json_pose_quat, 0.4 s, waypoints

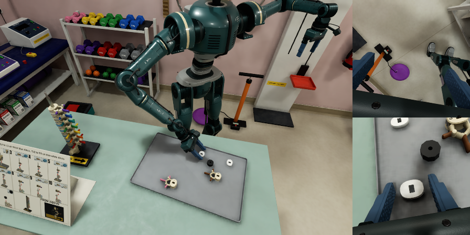R 392 -252 21, 54 46 -71, 64 -76 0, 52. L 294 469 366, 1 0 -100, 0 -100 0, 110. Base. Camera 820 -665 840, -61 36 -70, 49 87 2
{"right": {"position": [0.392, -0.252, 0.021], "rotation": [0.131, -0.867, -0.317, -0.360], "gripper": 0.052}, "left": {"position": [0.294, 0.469, 0.366], "rotation": [0.001, 1.000, 0.002, 0.004], "gripper": 0.110}, "base": [0.000, 0.000, 0.000]}

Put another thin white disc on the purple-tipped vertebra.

{"right": {"rotation": [0.133, -0.865, -0.323, -0.359], "gripper": 0.048}, "left": {"rotation": [0.000, 1.000, 0.000, 0.000]}}
